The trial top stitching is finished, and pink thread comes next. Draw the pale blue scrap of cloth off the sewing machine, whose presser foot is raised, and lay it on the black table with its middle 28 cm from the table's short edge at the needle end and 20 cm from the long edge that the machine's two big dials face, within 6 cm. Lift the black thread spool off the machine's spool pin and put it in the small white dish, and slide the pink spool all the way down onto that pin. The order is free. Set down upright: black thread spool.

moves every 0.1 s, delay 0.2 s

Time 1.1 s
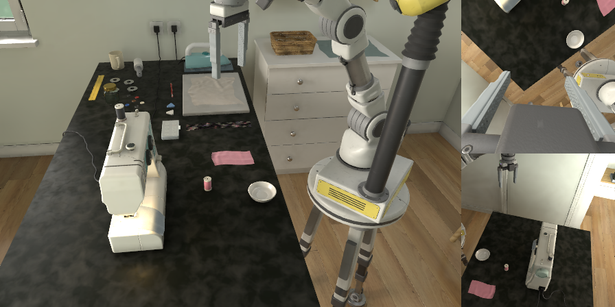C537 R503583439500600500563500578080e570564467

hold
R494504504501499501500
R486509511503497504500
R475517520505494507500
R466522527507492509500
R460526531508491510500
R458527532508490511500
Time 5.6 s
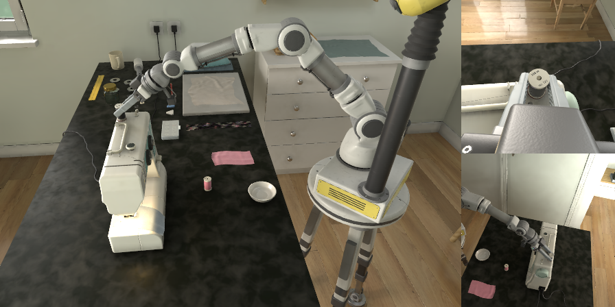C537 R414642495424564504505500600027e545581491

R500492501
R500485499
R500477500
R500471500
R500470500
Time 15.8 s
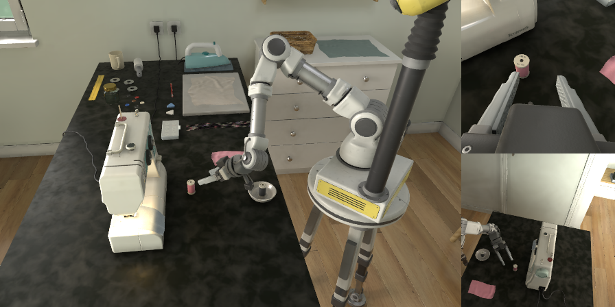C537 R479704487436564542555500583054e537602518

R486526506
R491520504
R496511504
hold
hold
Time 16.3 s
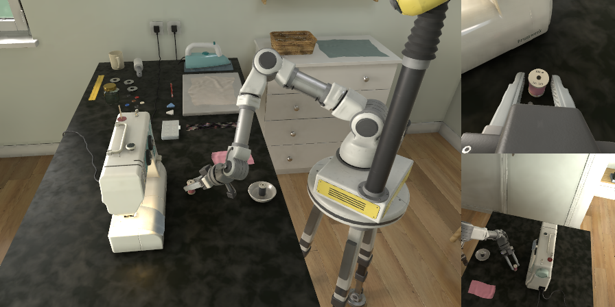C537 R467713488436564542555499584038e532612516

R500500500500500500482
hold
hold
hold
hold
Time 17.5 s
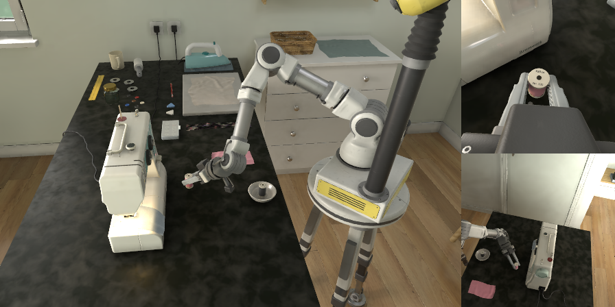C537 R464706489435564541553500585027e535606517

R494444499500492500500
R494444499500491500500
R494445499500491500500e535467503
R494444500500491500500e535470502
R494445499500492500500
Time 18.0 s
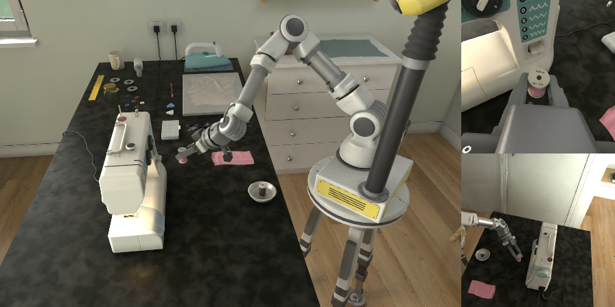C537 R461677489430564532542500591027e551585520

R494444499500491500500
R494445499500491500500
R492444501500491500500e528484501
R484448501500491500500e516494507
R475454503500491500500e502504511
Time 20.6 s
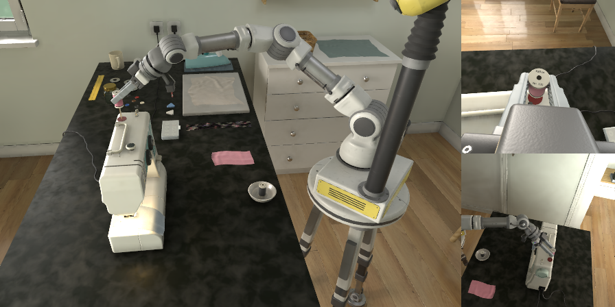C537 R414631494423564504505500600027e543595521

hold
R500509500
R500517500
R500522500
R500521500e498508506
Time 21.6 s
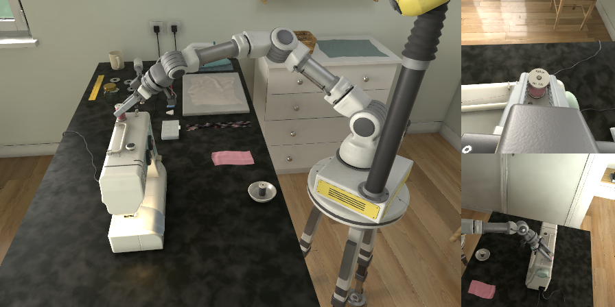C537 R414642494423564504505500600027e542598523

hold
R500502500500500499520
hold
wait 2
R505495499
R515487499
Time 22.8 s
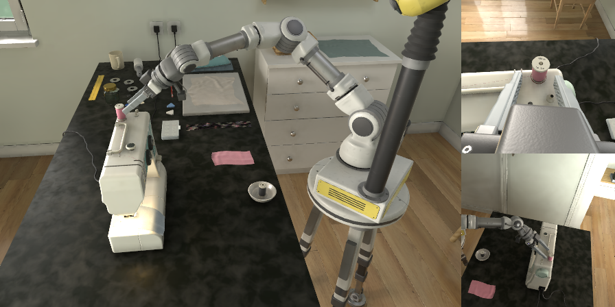C537 R425637493424565503504500600047e551589526

R542521464499495496500e517483496
R532527461500496496500e505490491
R522533458500497497500e492498487
R513537457500497497500
R508540456
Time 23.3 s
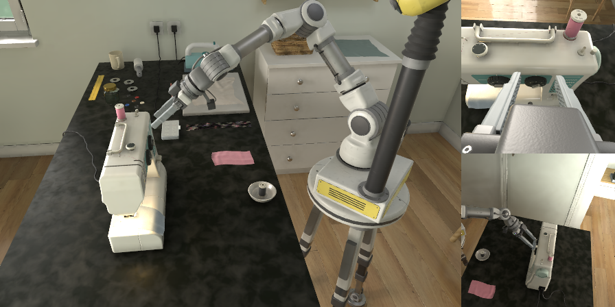C537 R446642480427568498497500600050e562578525

R506540456500498498500
R506540455500497498500
R506539457500497498503e470521482
R506538458500498498500e470523482
R504541461500498498500e470526480
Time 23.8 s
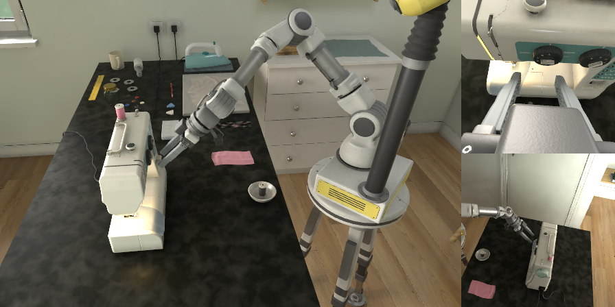C537 R452661457430571495493500600050e550583515

R499545467e471530480
R496545476500499499500
R494538488
R494524497
R497511500
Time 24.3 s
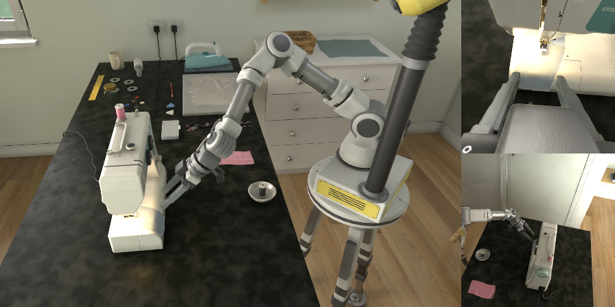C537 R454685437432573493490500599053e536597505

R499502499
hold
R500500500
R499501500500500500497
R493506500
R485512499500500500496
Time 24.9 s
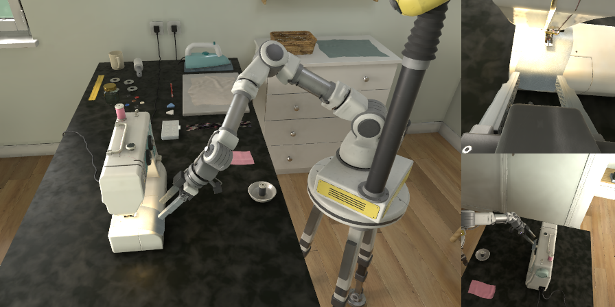C537 R452692436432573493489500599053e533602504

R482516499
R483518499
R488516499
R493513499
R497506500
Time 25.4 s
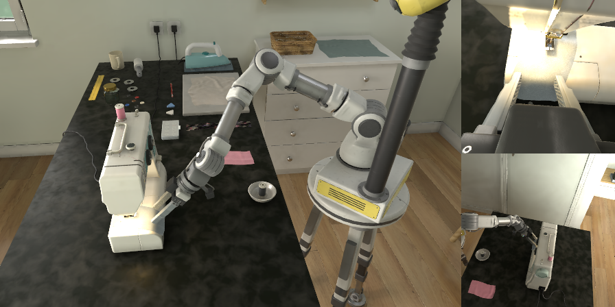C537 R446697435432573493489500599048e529608502

hold
hold
R500502500500500500492
hold
R500502500500500500492
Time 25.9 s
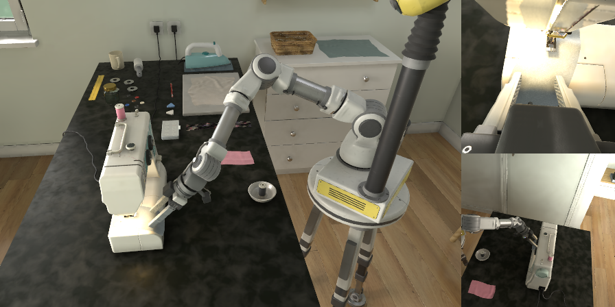C537 R444700435432573493489500599048e528610501

hold
R500502500500500500492
hold
R500502500500500499492
hold
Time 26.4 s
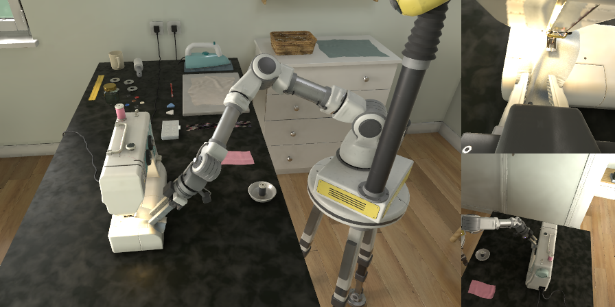C537 R444700435432573493489500599026e528611501

R499502500500500500493
hold
R500502501500500500496
hold
R500502500500500499497
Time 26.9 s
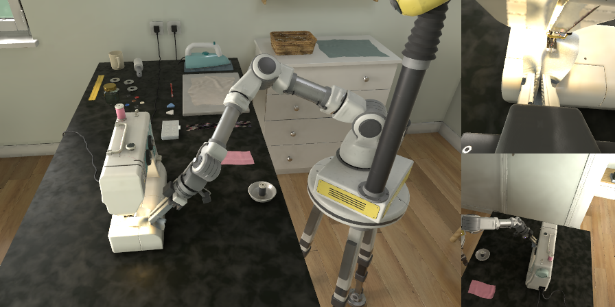C537 R444700435432573492489500599010e528611501

R500502500
hold
hold
R509497501
R520494502
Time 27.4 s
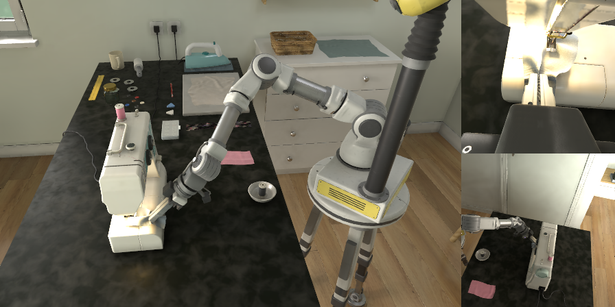C537 R444700435432573492489500599002e528610501

R531493503
R539496504e509487513
R544500503
R545502503
R545507500500502498500
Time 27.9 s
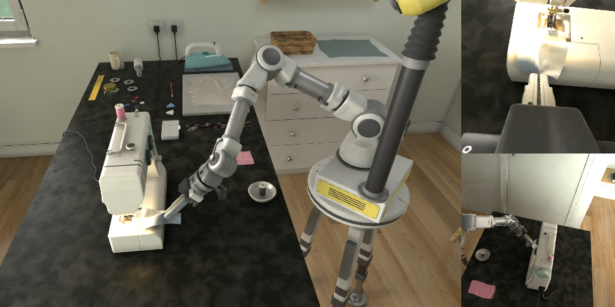C537 R458698436432573492489500599002e531605505

R546511497501504497500
R544517492501507495500
R543522489500509493500
R542525486500510491500
R542527485500510491500
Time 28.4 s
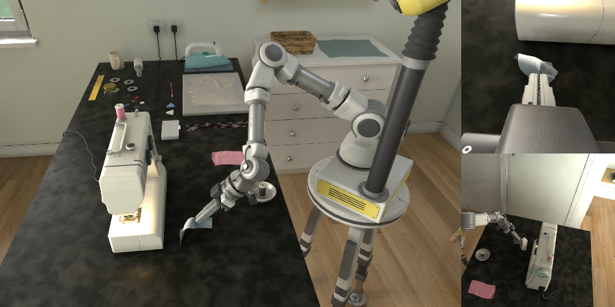C537 R481704435436576497496500600002e532603505

R541525485500509493500
R539522488500508494500
R536517491499505496500
R533513493499503497500
R528509494
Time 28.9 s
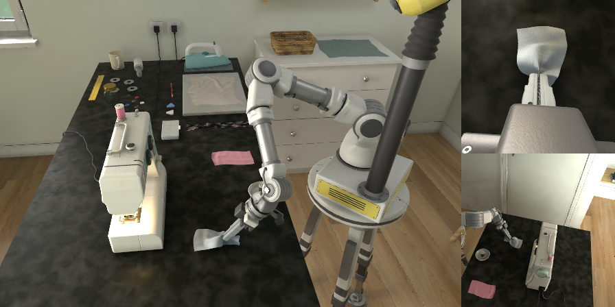C537 R502716429446584506512500599002e527610493

R523507495e496510491
R514504498e498507494
hold
hold
hold
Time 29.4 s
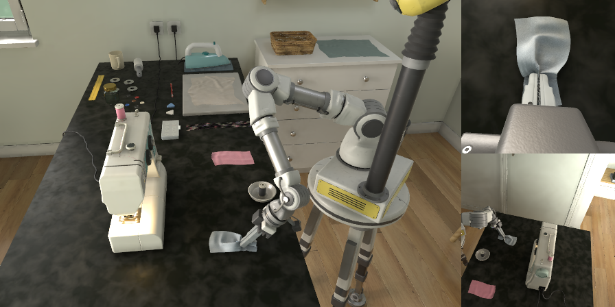C537 R513720427447585507513500599002e525615488

R500501500500500500540
R500501500500500500540
R500500500500500500540
R500500500500500500540
R500500500500500500537
hold
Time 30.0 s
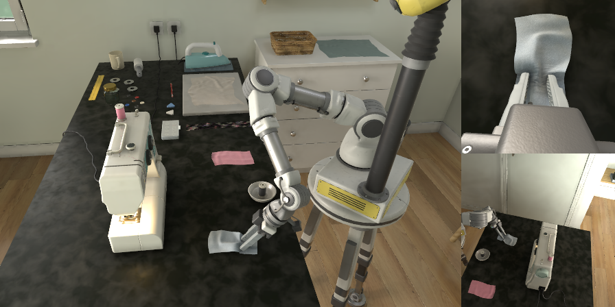C537 R514720427447585507513500599033e525615488

hold
hold
R501494500
R502484500
R506470499
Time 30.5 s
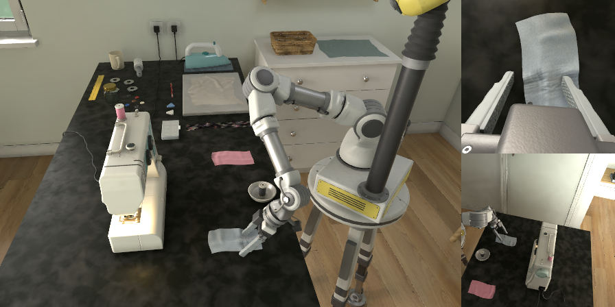C537 R514720427447585507513500599070e525615488

R511458498
R513458498e514470506
R512466498e512477505
R508479499
R504490499
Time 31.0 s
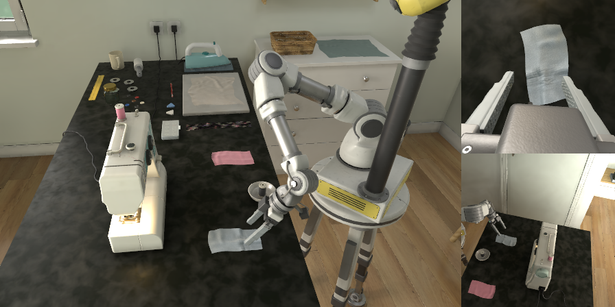C537 R518704426447585506513501599070e530603490

hold
hold
hold
hold
hold
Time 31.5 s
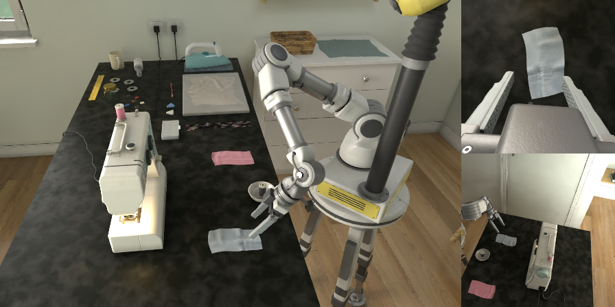C537 R520699426447585507513500599070e532599491

hold
hold
hold
hold
hold
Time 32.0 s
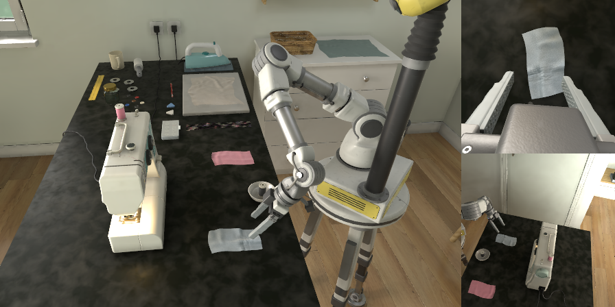C537 R520699426447585507513500599070e532599491

done
